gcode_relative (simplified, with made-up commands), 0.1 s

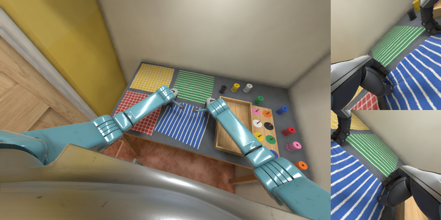R 544 -97 795, 0 0 -100, 100 -4 0, 28, tips 15 25 124, 21 68 126, 4 68 126. L 551 101 795, 0 0 -100, -100 4 0, 28, tips 15 -26 125, 21 -69 126, 4 -68 125. Base. Camera 106 19 1438, 51 15 -85, 27 -96 0

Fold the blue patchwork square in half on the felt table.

T1 G91 G1 X0.0 Y0.0 Z0.0 A0.0 B0.0 C0.0 S0.7
T1 M100 (thumb) 0.5 8.8 -3.1
T1 M100 (index) -0.1 -5.7 -1.7
T1 M100 (middle) 0.0 -3.2 -1.1
T2 G91 G1 X0.0 Y0.0 Z0.0 A0.0 B0.0 C0.0 S6.4
T2 M100 (thumb) 0.9 -7.3 -2.5
T2 M100 (index) 0.0 5.0 -1.0
T2 M100 (middle) -0.1 2.6 -1.0
